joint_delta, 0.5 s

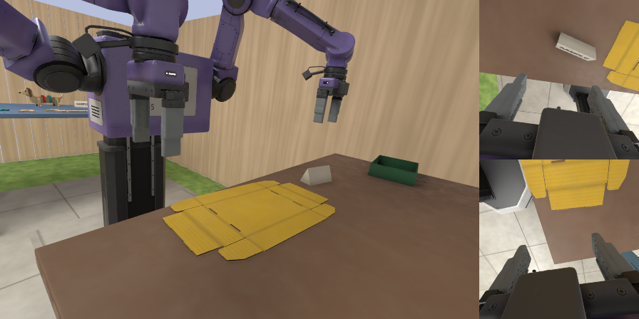R joints 136 52 58 122 -34 -99 1, 408 -183 162, 0 0 -100, 100 -1 0, 94. L joints 158 -14 -34 107 48 -76 -20, 442 386 199, 0 0 -100, 0 -100 0, 94. Torso joints 657. Base. Camera 772 -368 254, -65 71 -27, 72 69 10

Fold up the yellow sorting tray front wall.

R488497487501474523524500 L550476654548461554614500 B500500500
